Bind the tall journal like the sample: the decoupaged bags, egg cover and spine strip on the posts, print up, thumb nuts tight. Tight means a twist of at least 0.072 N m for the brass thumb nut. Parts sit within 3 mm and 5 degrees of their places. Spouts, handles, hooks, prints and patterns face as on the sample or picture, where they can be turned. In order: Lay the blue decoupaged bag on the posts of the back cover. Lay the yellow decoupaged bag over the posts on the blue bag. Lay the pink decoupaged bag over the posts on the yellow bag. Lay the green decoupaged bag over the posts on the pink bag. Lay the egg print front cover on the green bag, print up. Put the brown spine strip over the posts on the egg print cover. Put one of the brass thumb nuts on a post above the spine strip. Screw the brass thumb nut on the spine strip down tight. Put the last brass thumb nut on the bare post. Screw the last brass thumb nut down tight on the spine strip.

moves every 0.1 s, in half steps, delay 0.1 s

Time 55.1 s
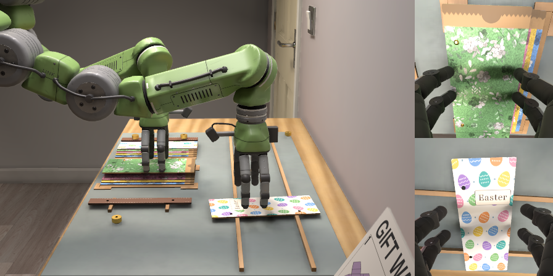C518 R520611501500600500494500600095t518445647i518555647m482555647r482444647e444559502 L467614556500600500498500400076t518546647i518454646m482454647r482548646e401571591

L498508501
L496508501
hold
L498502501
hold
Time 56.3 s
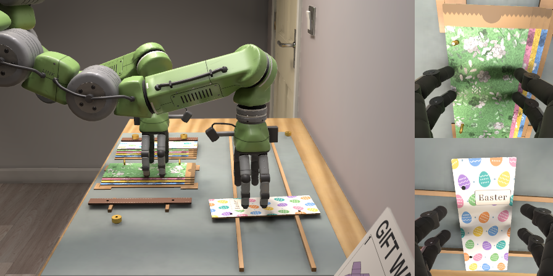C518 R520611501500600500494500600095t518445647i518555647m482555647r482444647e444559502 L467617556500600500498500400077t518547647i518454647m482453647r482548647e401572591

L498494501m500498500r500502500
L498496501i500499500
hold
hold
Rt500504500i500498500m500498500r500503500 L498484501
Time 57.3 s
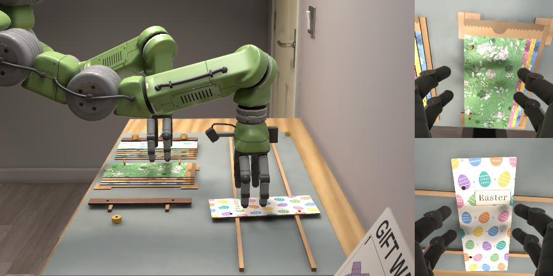C518 R520612501500600500494500600081t518450647i518547647m482548647r482453647e444559502 L470608559500600500502500400086t518551647i518449647m482449647r482551647e403567591

Rt500502500r500502500 L569496573500480500500
Rt500504500 L570498575499480498500
Rt500503500i500496500m500496500r500504500 L567498573499480498500
Rt500506500i500490500m500491500r500510500 L568496575501480498500
Rt500500499i500499500m500499500r500501500 L569496573502480499500
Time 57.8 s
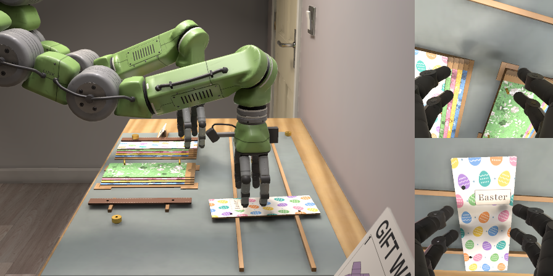C518 R520612501500600500494500600074t518454647i518544647m482543647r482457647e444559502 L490606579499600499521500402086t518551647i518449647m482449647r482551647e415564594

Rt500501500i500503500m500503500r500497500 L569496573502480499500
R498498499t500499500i500505500 L564496568499482498500
L555498560499484498500
L541498545501488498500
L527496530501492498500
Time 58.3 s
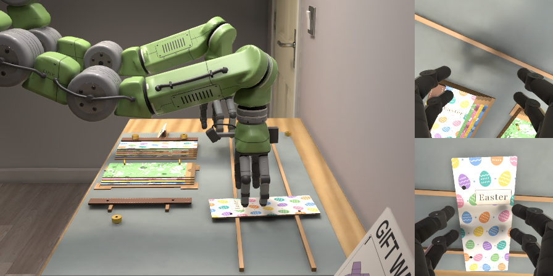C518 R520612500500600500494500600073t518455646i518544647m482544647r482456647e443559502 L507606597499600500537500407086t518551647i518449647m482449647r482551647e431559599

L512496513
L503496505501498498500
hold
hold
hold
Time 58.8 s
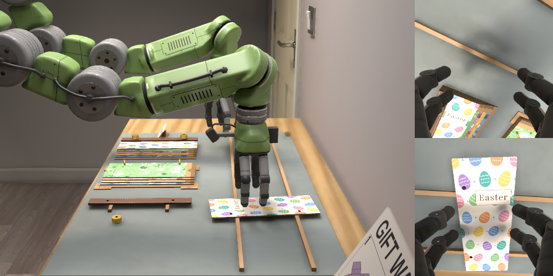C518 R520612500500600500494500600073t518455646i518544647m482545647r482456647e443559502 L510606600500600500539500408086t518551647i518449647m482449647r482551647e434558601

hold
R507510504
R514522507
R510530506
R502528501
R498516501
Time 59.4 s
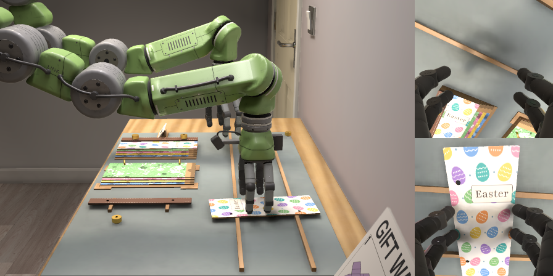C518 R523617502500600500494500600073t518455646i518544647m482545647r482456647e445558502 L510606600500600500539500408086t518551647i518449647m482449647r482551647e434558601

R498504499
hold
hold
Rt500503500i500498500m500497500r500503500
Rt500505500i500495500m500495500r500505500
Rt500505500
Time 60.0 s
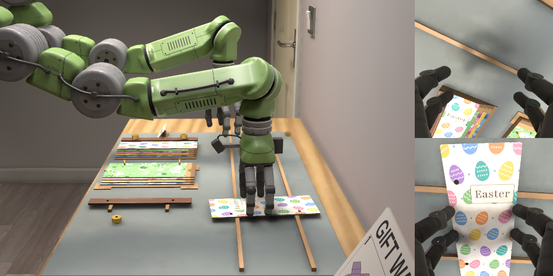C518 R523618501500600500494500600072t518456646i518544647m482544647r482456646e446558502 L510606600500600500539500408086t518551647i518449647m482449647r482551647e434558601

Rt500505500m500495500r500501500
Rt500500501i500495500m500499500
Rt500501500i500499500
Rt500504500i500494500m500494500r500506500
Rt500508499i500488499m500488499r500512499
Rt500511498i500485498m500485498r500516498
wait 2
R496492501r500516499
R495478503
R490458509500494500500
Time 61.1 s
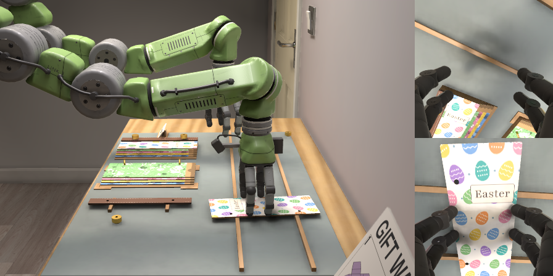C518 R523618501500600500494500600068t518459647i518543647m482543647r482456646e446558502 L510606600500600500539500408086t518551647i518449647m482449647r482551647e434558601

R483446513500484500500
R467454525500456500500 L496498499
R450474538498426501500
R442490547499408502500
R443496548501404502500
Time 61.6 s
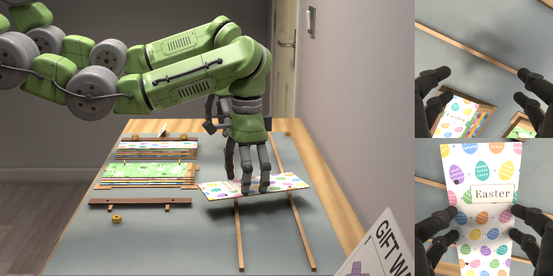C518 R517608507501600500464500593068t518459647i518543647m482543647r482456646e441561505 L510606600500600500539500408086t518551647i518449647m482449647r482551647e434558601

R445500548501404502500
R444500546501406502500
R444500546500406500500
R445500548500406500500
R445500548501406502500
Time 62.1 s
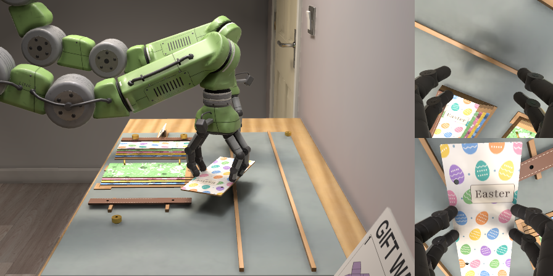C518 R503607519500600500405501532068t518459647i518543647m482543647r482456647e428565510 L510606600500600500539500408086t518551647i518449647m482449647r482551647e434558601

R444498546501406502500
R446500546501406502500
R446500546500404500500
R444500546500406500500
R444500546501406502500
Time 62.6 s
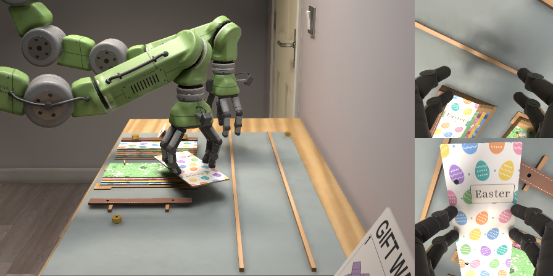C518 R488607532500600500415500448068t518459647i518543647m482543647r482456647e416566513 L510606600500600500539500408086t518551647i518449647m482449647r482551647e434558601

R444500546501406502500
R446500546501408502500
R444506546500420500500
R445512544500436500500
R455516535501464502500
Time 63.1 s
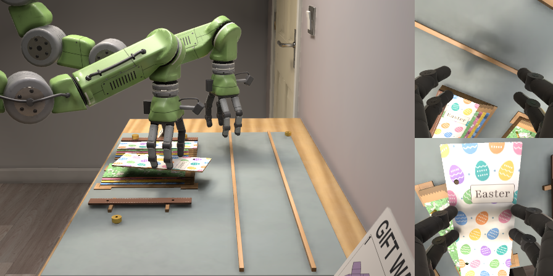C518 R474608545500600499481499402068t518459647i518543647m482543647r482456647e405564515 L510606600500600500539500408086t518551647i518449647m482449647r482551647e434558601

R471516524502488501500
R485510512
hold
hold
hold
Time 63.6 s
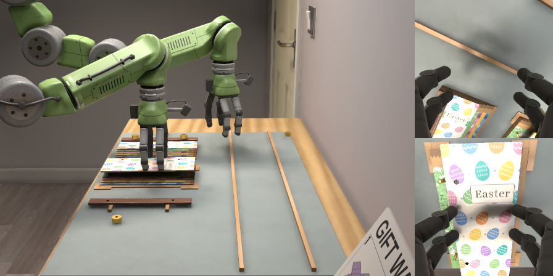C518 R467611550500600500498500400068t518459647i518543647m482543647r482456647e400566515 L510606600500600500539500408086t518551647i518449647m482449647r482551647e434558601

hold
hold
R499500498
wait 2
R498498499
hold
R498498501
R499498511
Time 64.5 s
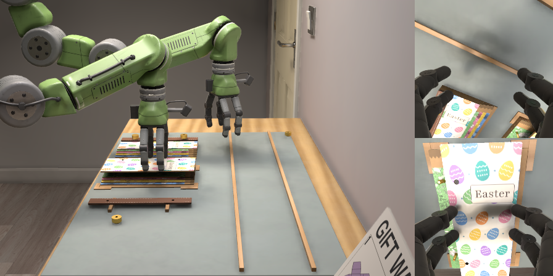C518 R467611550500600500498500400068t518459647i518543647m482543647r482456647e401566515 L510606600500600500539500408086t518551647i518449647m482449647r482551647e434558601

R497498521
R498500525
R498500525
R498502517
R498504507
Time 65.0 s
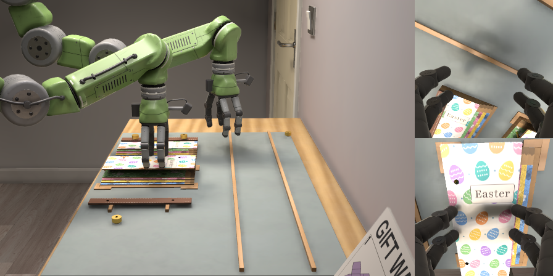C518 R467612555500600500498500400068t518459647i518543647m482543647r482456647e402566517 L510606600500600500539500408086t518551647i518449647m482449647r482551647e434558601

R496506501
R498506499
R498504499
hold
hold
